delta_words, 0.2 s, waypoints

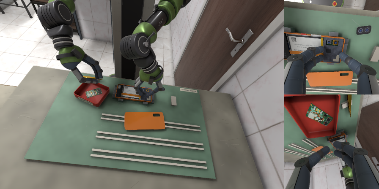R -131 434 364, 62 78 -12, 32 -11 94, 8, tips 0 -13 145, 12 12 147, -12 12 147. L 83 493 357, 0 100 -2, 100 0 -8, 35, tips 0 27 145, 12 -25 146, -12 -25 147. Base. Camera 1388, 10 82 57, 99 -13 0

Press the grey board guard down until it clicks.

R right 0 open 1t500500500i500500501m500500500 L left 5 up 6 away 1 tipleft 5 open 1t500500500i500500500m500500500 B500500500
